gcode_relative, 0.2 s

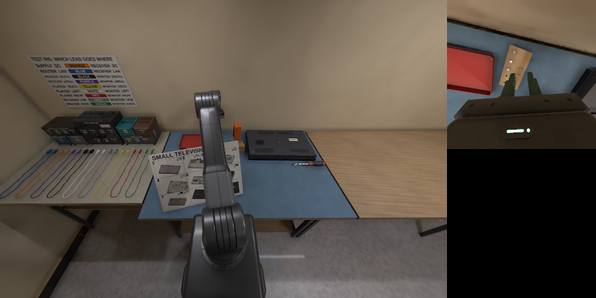R 800 54 104, 0 -1 -100, 31 -95 1, 25. Base. Head 0 45. Camera -85 1 757, 71 0 -71, 0 -100 0

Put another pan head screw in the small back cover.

G91 G1 X3.6 Y23.7 Z-19.5 A0.1 B-0.2 C-0.5 S25.1
